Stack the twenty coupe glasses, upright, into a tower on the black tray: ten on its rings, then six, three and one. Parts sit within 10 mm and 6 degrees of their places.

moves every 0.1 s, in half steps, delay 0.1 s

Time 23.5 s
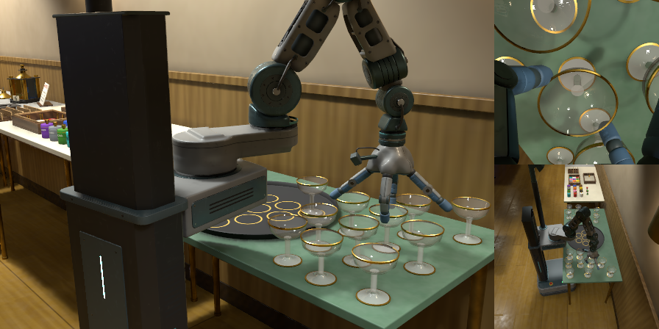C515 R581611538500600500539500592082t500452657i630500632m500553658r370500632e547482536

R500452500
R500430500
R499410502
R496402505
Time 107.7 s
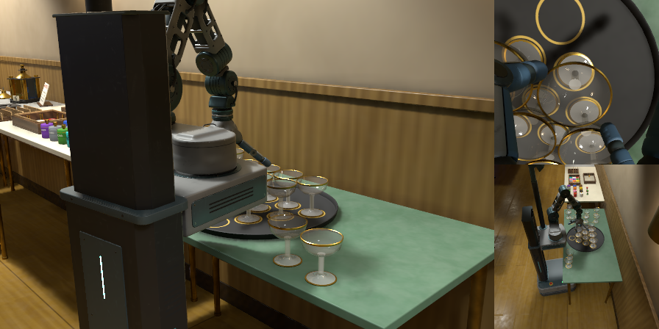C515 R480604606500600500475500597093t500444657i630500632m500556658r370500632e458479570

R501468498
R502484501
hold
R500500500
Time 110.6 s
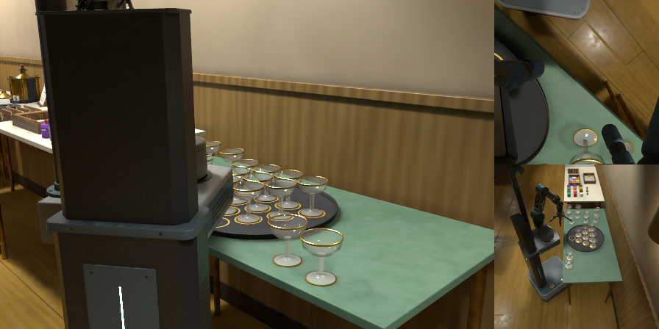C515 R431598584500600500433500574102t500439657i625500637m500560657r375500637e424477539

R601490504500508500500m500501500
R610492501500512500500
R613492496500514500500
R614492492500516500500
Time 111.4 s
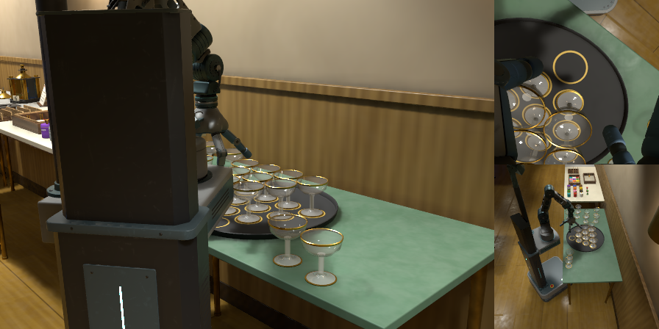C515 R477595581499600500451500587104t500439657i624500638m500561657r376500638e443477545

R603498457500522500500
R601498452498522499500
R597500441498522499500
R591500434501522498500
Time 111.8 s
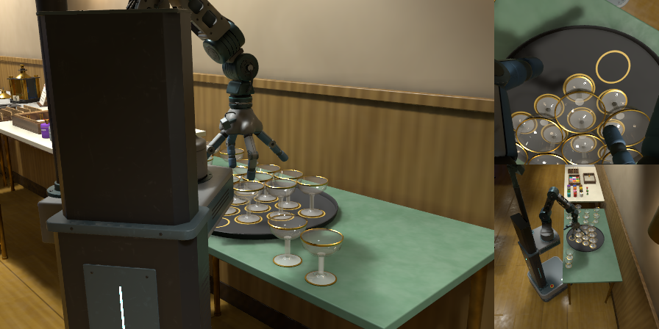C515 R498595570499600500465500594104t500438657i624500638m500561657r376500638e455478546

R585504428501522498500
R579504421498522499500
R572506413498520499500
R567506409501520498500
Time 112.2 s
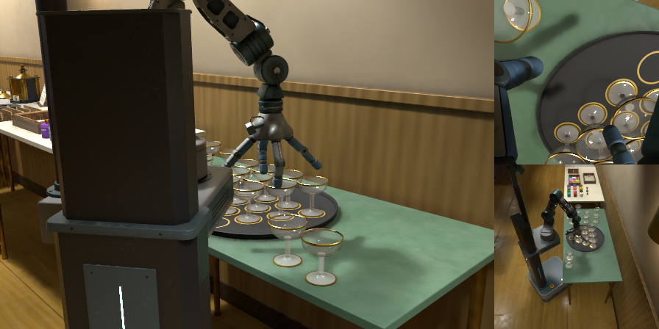C515 R515596554499600500480500598104t500438657i624500638m500561657r376500638e466479543

R561506404501520498500
R555508402498520499500
R548510399498520499500e556504476
R542510396498518499500e559500475
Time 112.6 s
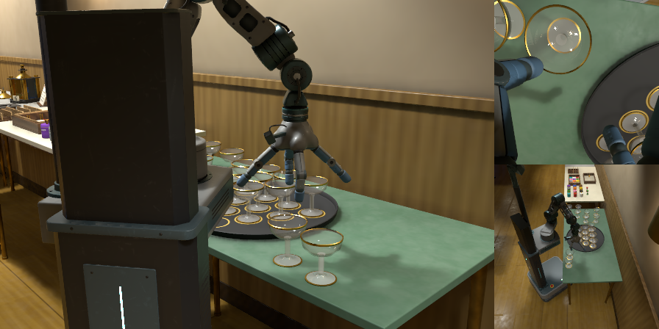C515 R527597533500600500494500600104t500438657i624500638m500561657r376500638e477481538

R537510394500516500500e557502468
R530510393500514500500e555506463
R526510398498510499500e549508462
R521510409498506499500e542510463
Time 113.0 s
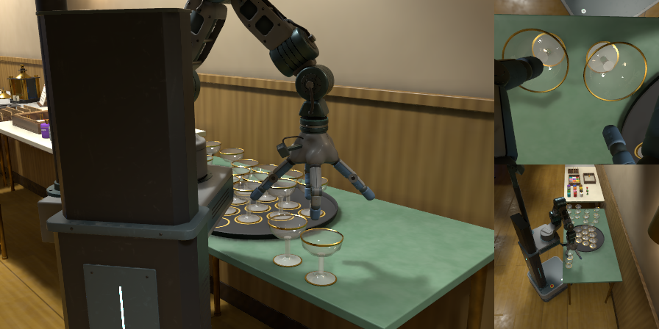C515 R534599510500600500504500600104t500438657i624500638m500561657r376500638e489482530

R513508434e531506472
R507504457e523500482
R504502480
hold
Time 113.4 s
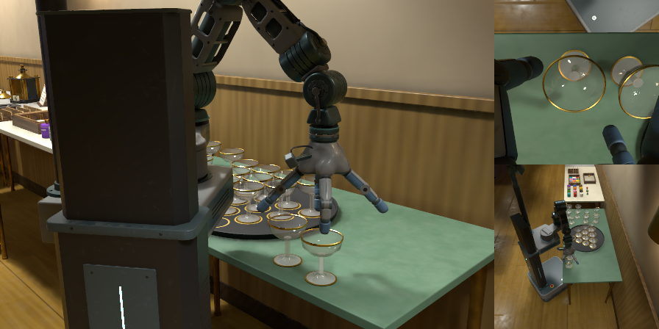C515 R536601500500600500505500600104t500438657i624500638m500561657r376500638e494483526

hold
hold
R499518502
R498538499
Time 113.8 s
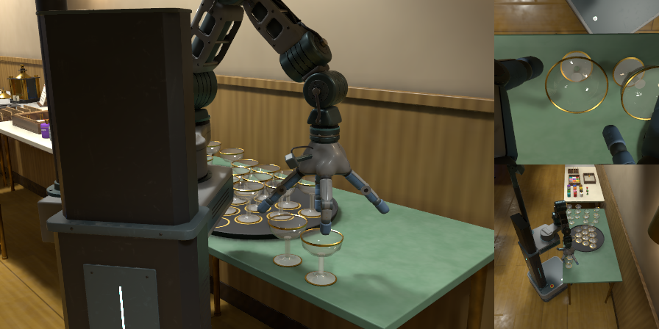C515 R536602500500600500505500600104t500438657i624500638m500561657r376500638e495483525

R500546500
R500542500
R499530502
R500520500
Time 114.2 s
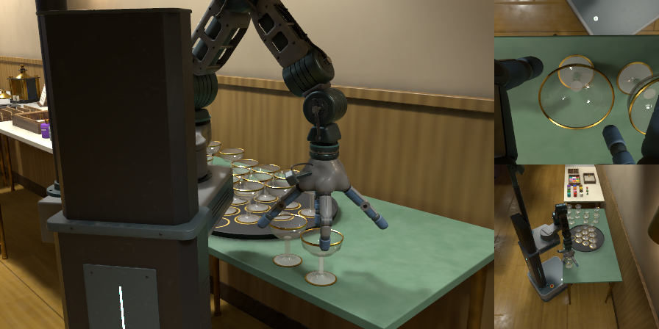C515 R536611500500600500505500600104t500438657i624500638m500561657r376500638e500487522

R500510500
hold
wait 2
Rt500510500i502500498m500492500r498500498
hold
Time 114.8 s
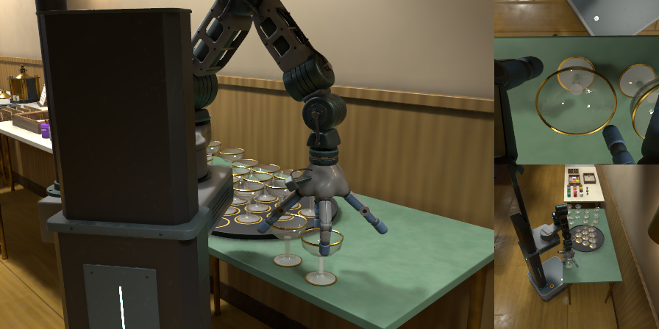C515 R536612500500600500505500600103t500439657i624500638m500561657r376500638e500488522

Rm500493500
Rm500494500
Rm500494500
Rt500501500m500494500
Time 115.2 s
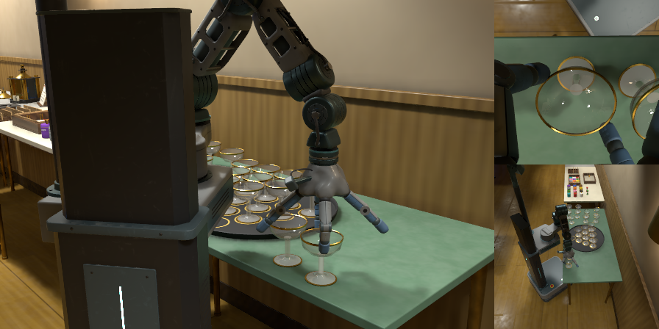C515 R536612500500600500505500600085t500448657i626500636m500552657r374500636e500488522

Rt500502500
Rm500494500
Rt500503500m500494500
Rm500493499
Rm500492499
Rt500504499
R500498500t500505499
R500488500
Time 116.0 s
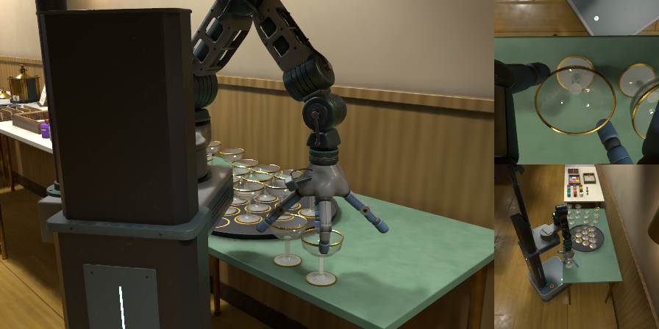C515 R536612500500600500505500600081t500448657i626500636m500548658r374500636e500488522

R500476500
R499452502
R498430504
R496408509
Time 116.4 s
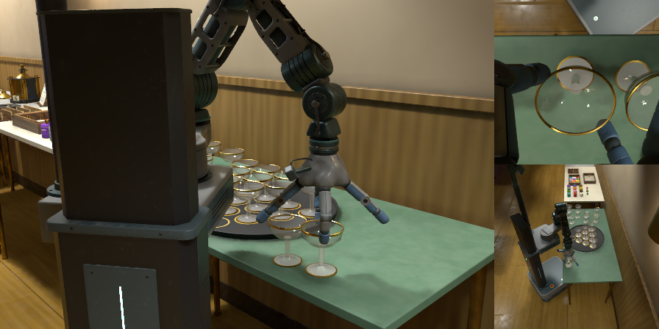C515 R536602500500600500505500600081t500448657i626500636m500548658r374500636e495483525

R493398517500502500500
R488408534500506500500
R481426549502512501500
R475454559502522501500
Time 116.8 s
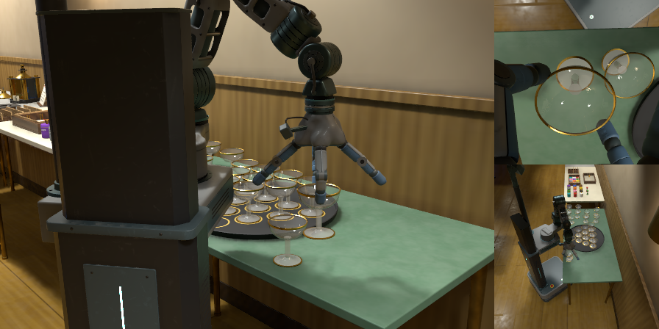C515 R533584507501600500510500600081t500448657i626500636m500548658r374500636e481476534

R472476560501532503500
R473490558499538502500
R475496554500538500500
R474498552502538501500
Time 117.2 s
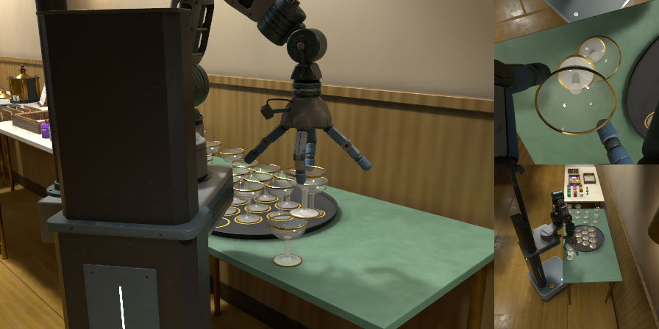C515 R527580519500600499535501594081t500448657i626500636m500549658r374500636e472473540

R472498549502538501500
R472500549500538500500
R472500549500538500500
R470498550502538501500
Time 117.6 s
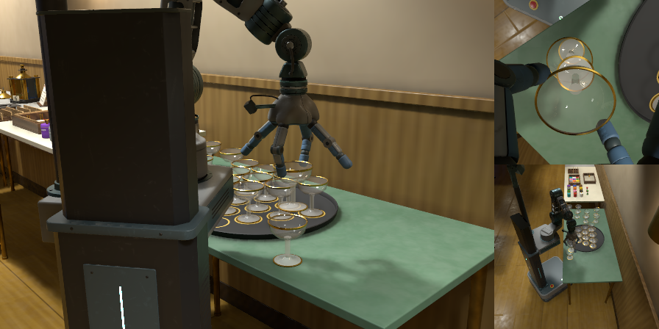C515 R522580530500600499560500580081t500448657i626500636m500549658r374500636e465472543

R471498548502538501500
R469498548500538500500
R469498548500540500500
R468498545502540501500
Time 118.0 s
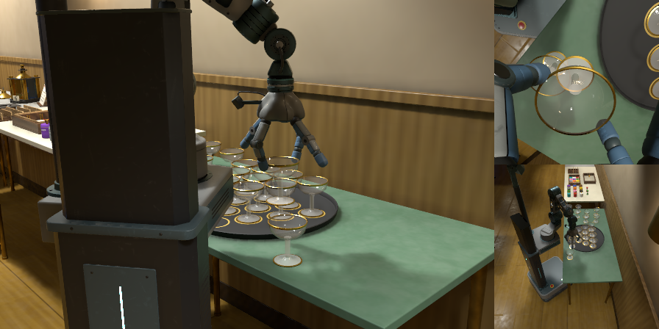C515 R515580540500600499580500560081t500448657i626500636m500549658r374500636e457472544

R468500545502538501500
R468498545502538501500e467504490
R465498546500538500500e466504488
R462498543500538500500
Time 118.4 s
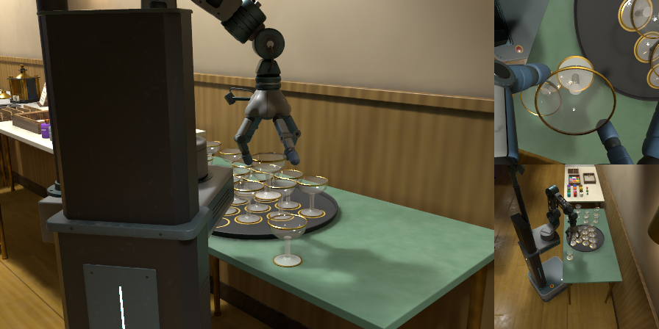C515 R508580550500600499594500535081t500448657i626500636m500548658r374500636e450472543

R464498543500538500500
R464498543502540501500
R460498542502540501500
R462498543502538501500
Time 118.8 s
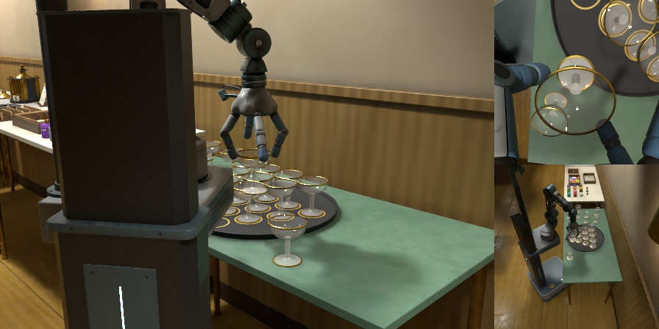C515 R500580559500600500600500506081t500448657i626500636m500549658r374500636e444472541

R462500543500538500500
R461500540500538500500
R459498539502538501500
R459498539502538501500
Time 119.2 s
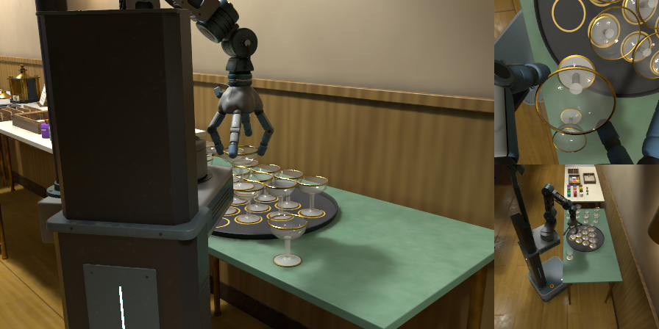C515 R492580567500600500598500479081t500448657i626500636m500549658r374500636e440472540

R458500538500538500500
R452502541500538500500
R449504543502536501500
R450508542502526501500
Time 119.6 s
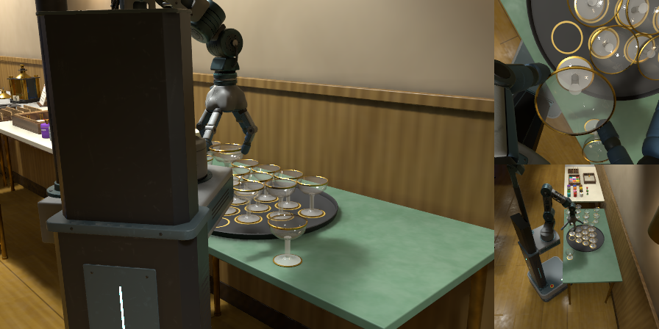C515 R482580576500600500588500453081t500448657i626500636m500549658r374500636e438472539

R454512537500516500500
R467512527500508500500
R480508517502504501500
R491504507
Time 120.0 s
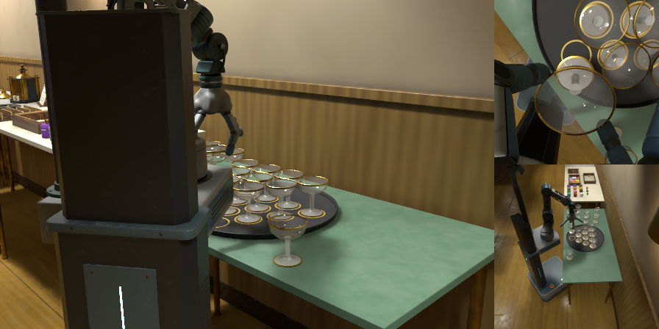C515 R474583582500600499584500446081t500448657i626500636m500549658r374500636e437472540

R497500501
hold
hold
hold
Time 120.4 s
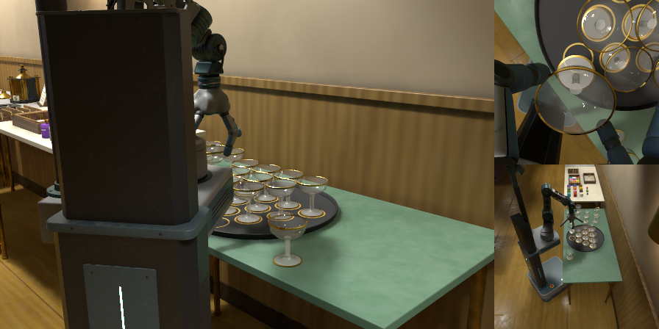C515 R474583583500600500584500446081t500448657i626500636m500549658r374500636e437472540

hold
R503514499
R503528497
R503540497e515510522
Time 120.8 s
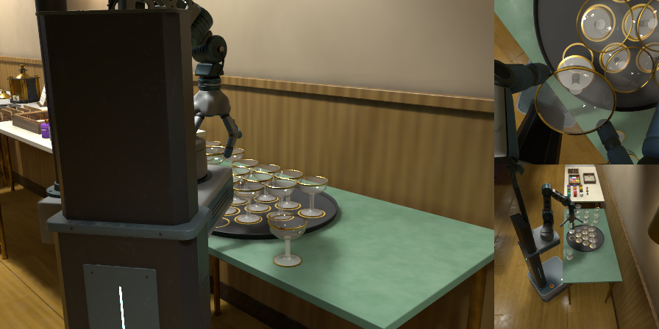C515 R474586582500600500584500446081t500448657i626500636m500549658r374500636e439473542

R501548498e519516528
R498572499e534524543
R502592501e546530555
R500582500
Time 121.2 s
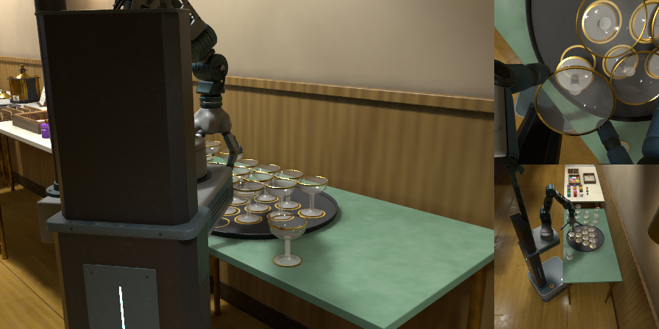C515 R475601582500600500584500445081t500448657i626500636m500549658r374500636e446477551

R498556499
R498534499
R500522500
R500512500
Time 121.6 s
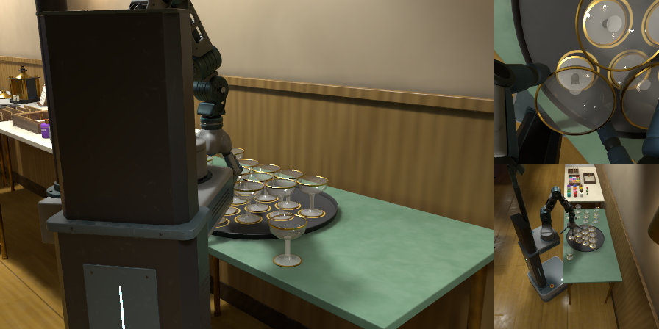C515 R474610582500600500584500446081t500448657i626500636m500549658r374500636e452481557

R501506498
hold
R502502501
hold
hold
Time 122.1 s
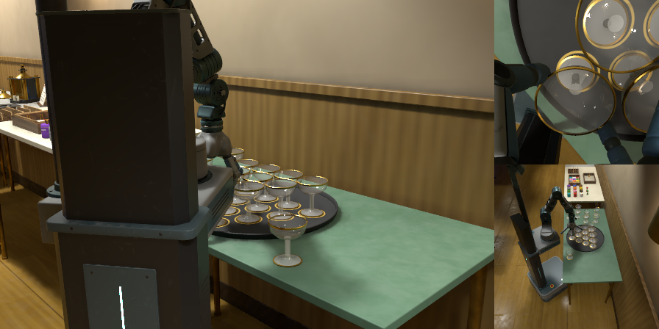C515 R474611582500600500584500446081t500448657i626500636m500548658r374500636e452482557

Rt500488500m500508501
Rt500487500
Rt500487500
Rt500495500m500506500
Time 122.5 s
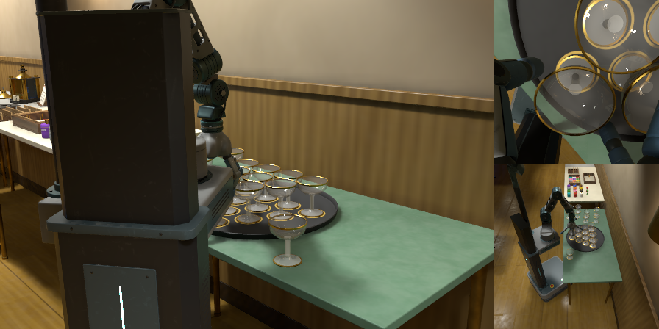C515 R474611582500600500584500446100t500436657i626500636m500555659r374500636e452482557

Rt500501500m500505499
Rt500503500m500504499
Rt500503500m500504499
hold
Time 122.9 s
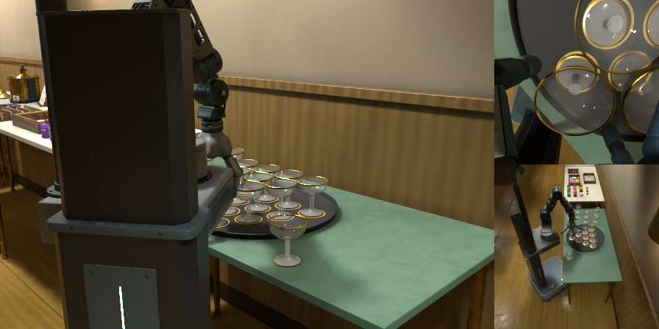C515 R474611582500600500584500446104t500437657i626500636m500561658r374500636e452482557

hold
R500488500
R501474498
R509456493
R521446487500498500500
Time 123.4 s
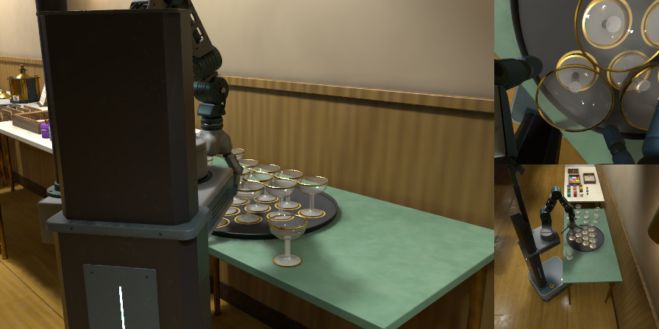C515 R475607582500600500584500446105t500438657i626500636m500562658r374500636e450479554

R541452474500488500500
R559468460500478500500
R564484451498472499500
R560490452498468499500
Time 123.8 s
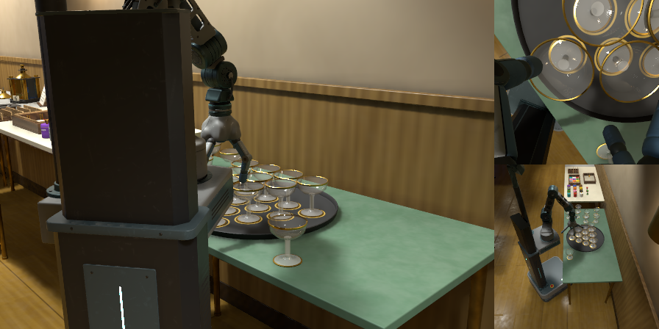C515 R484599575500600501589500455105t500438657i626500636m500562658r374500636e450476548

R555494452500464500500
R554496451500464500500
R552496448498464499500
R549496447498464499500
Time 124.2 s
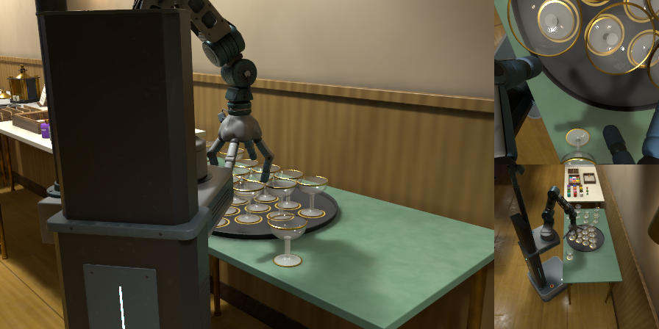C515 R496597565500600501598500479105t500438657i626500636m500562658r374500636e456476546

R545498445498464499500
R543500445500464500500
R542502442500464500500e527508483
R540504441498464499500e525510482
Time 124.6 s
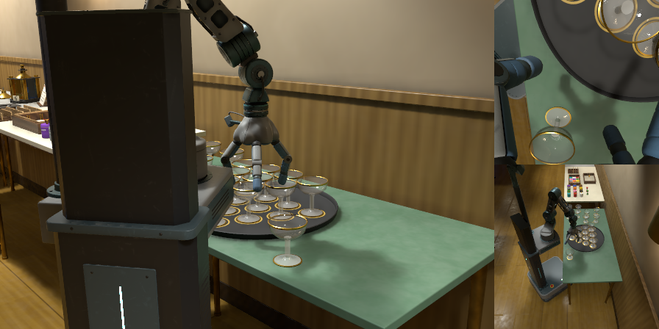C515 R505597553500600501600500506105t500438657i626500636m500562658r374500636e461476543

R537504440498464499500
R536504437498464499500
R533506434500464500500
R529508432500466500500e540500489
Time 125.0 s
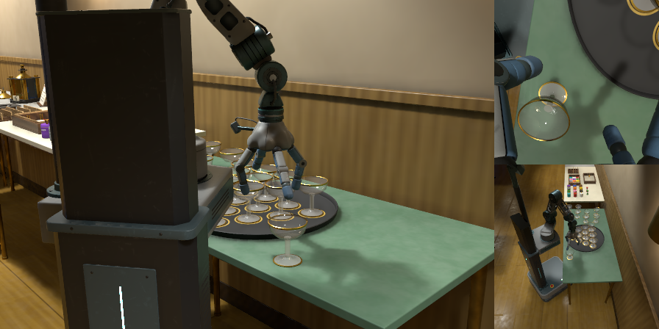C515 R513598540500600500595500532105t500438657i626500636m500562658r374500636e467478539

R527510431498470499500e544500488
R526510433498476499500e541502485
R517508444500486500500e532502486
R511504463e522502490
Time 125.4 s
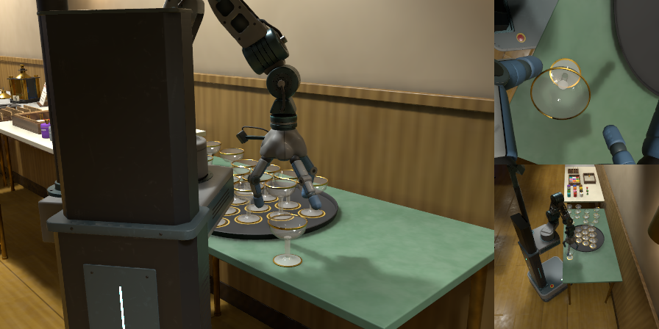C515 R519600526500600500586500551105t500438657i626500636m500562658r374500636e476478536

R507502483
R501500494498500499500
R500500500
hold
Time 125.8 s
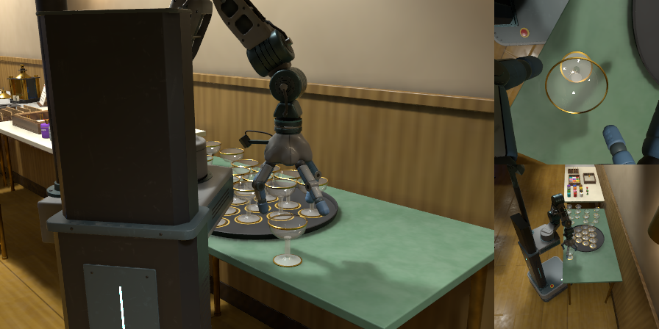C515 R520600522500600500586500552105t500438657i626500636m500562658r374500636e477479535

R500504500
R500518500
R500536500
R499544502
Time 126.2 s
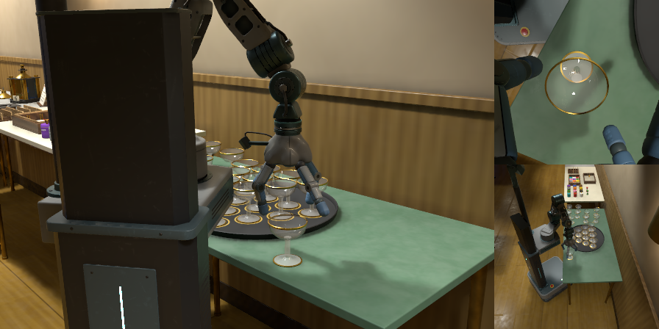C515 R520603523500600500586500552105t500438657i626500636m500562658r374500636e480480534

R500542500
R500532500
R500520500
R500510500
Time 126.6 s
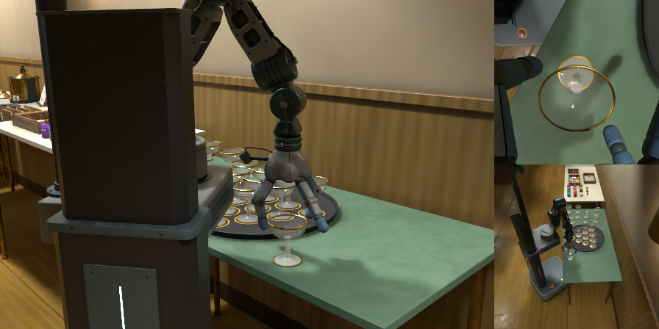C515 R520611523500600500586500552105t500438657i626500636m500562658r374500636e486483533

hold
hold
hold
Rt500511500m500492500
hold
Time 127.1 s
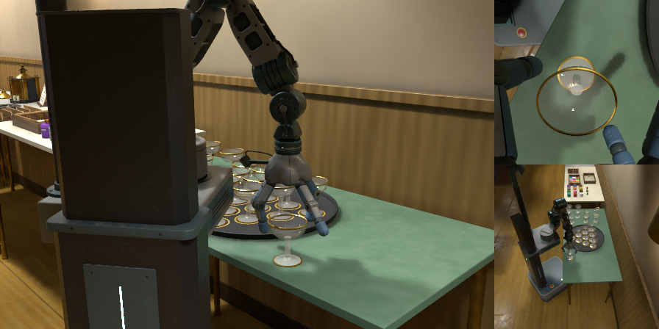C515 R520612523500600500586500552104t500438657i626500636m500561658r374500636e486484533

Rm500492500
Rm500493500
Rm500493500
Rt500501500
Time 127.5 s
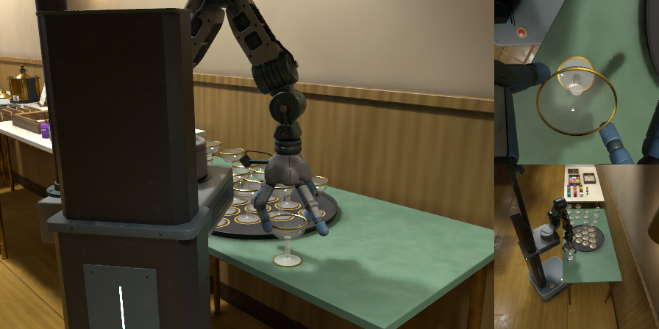C515 R520612523500600500586500552085t500448658i626500636m500552658r374500636e486484533

Rm500493499
Rt500502500m500492499
Rt500503500
Rm500492499
Rt500505499
Rt500506499
R499498502
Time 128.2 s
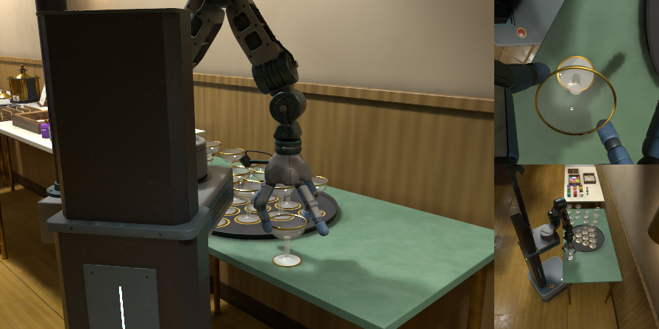C515 R520612523500600500586500552082t500448657i626500636m500549658r374500636e486484533

R499490502
R498478504
R498460510
R495444522
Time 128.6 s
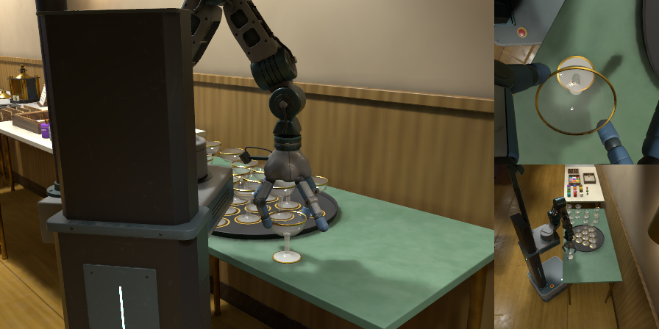C515 R520607524500600500586500552082t500448657i626500636m500549658r374500636e482481534

R490438548
R487442571
R485448587
R482454592
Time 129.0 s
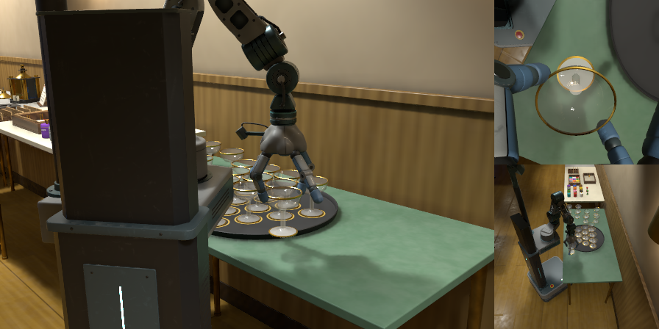C515 R517595537500600500586500551082t500448657i626500636m500549658r374500636e469476541

R481456594
R483456597
R483458597
R483460597
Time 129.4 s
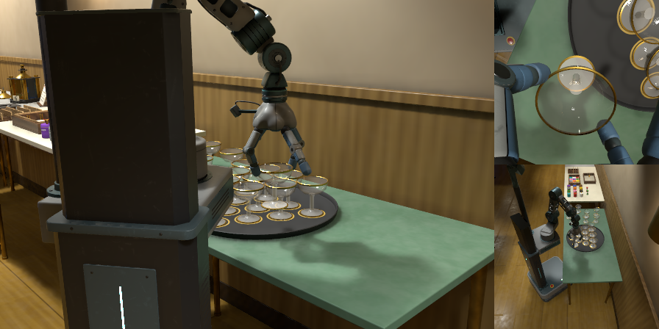C515 R513586557500600499586500551082t500448657i626500636m500549658r374500636e459474545

R483464597
R482470599
R480478602
R482486603
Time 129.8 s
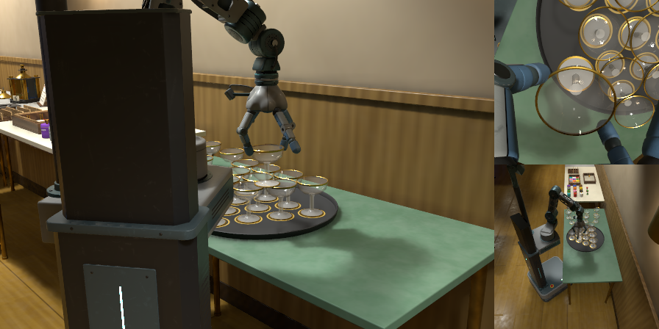C515 R509579578500600499586500551082t500448657i626500636m500549658r374500636e457474549

R481492605
R481494605
R481494605
R480494602
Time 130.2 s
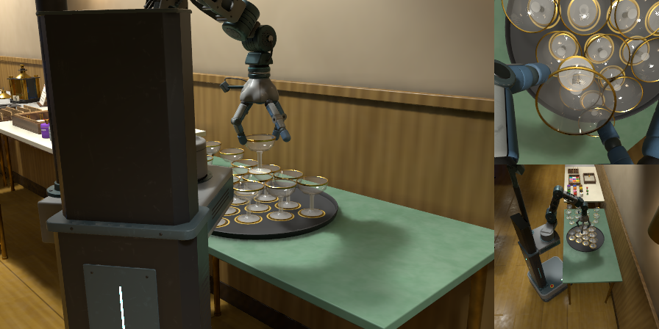C515 R505578601500600499586500551082t500448657i626500636m500549658r374500636e460477558

R482494603
R482494603e508528551
R482494599
R481494590
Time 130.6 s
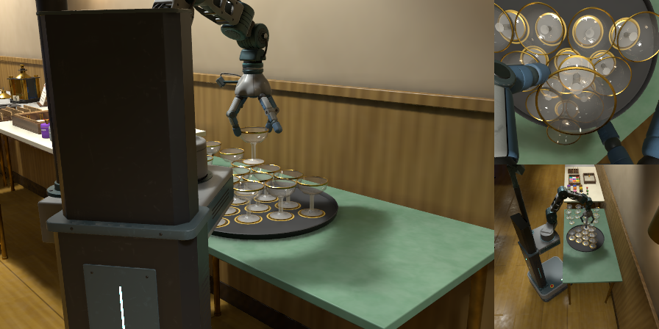C515 R501577622500600499586500551082t500448657i626500636m500549658r374500636e462483569

R488496575
R490496559
R494496539
R496498524
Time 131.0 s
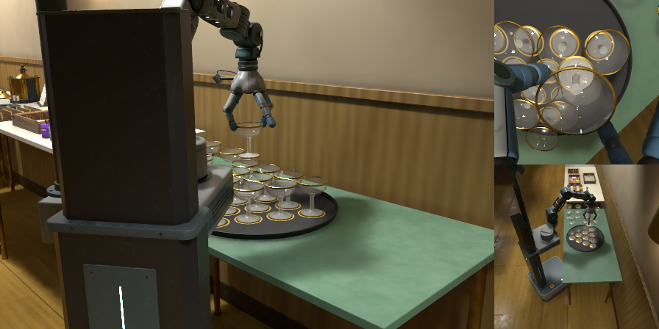C515 R498576635500600499586500552082t500448657i626500636m500549658r374500636e464487577

hold
hold
hold
R500498500
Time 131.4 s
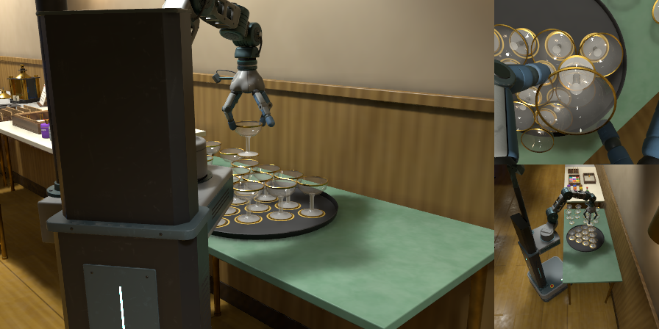C515 R498576637500600500586500552082t500448657i626500636m500549658r374500636e464487578

hold
R502514501
R503542499
R504552500
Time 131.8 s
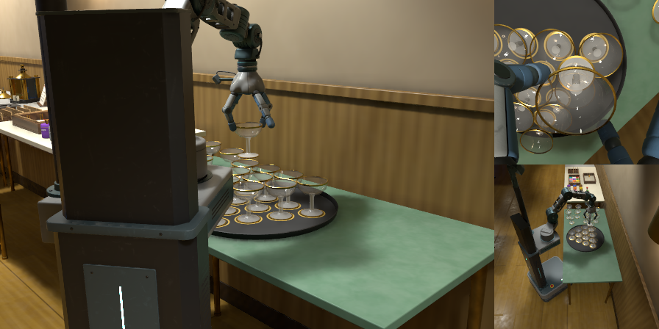C515 R499580637500600500586500552082t500448657i626500636m500549658r374500636e465488579

R502538501
R500520500
R499510497
R500506500
